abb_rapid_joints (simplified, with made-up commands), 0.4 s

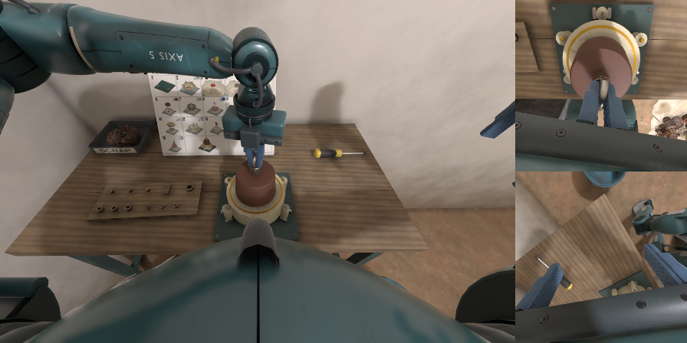R joints 134 87 -103 119 -71 114 -33, 309 -389 296, 1 2 -100, -94 35 0, 110. L joints 108 17 -99 103 -74 83 -109, 393 6 191, 0 0 -100, -21 -98 0, 9. Torso joints 389. Base. Head 0 50. Camera 106 0 493, 64 0 -77, 0 -100 0
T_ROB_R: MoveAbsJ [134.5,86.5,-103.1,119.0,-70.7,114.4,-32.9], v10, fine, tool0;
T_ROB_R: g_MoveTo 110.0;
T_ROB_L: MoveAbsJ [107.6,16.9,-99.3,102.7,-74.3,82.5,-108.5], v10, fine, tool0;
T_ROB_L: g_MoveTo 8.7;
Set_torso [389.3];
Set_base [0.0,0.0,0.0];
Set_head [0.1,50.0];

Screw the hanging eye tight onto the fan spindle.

T_ROB_R: MoveAbsJ [134.4,86.6,-103.2,119.1,-70.8,114.3,-32.9], v10, fine, tool0;
T_ROB_L: MoveAbsJ [105.0,17.2,-96.5,102.6,-76.3,84.9,-144.4], v30, fine, tool0;
T_ROB_L: g_MoveTo 46.9;
Set_base [0.0,-0.2,0.0];
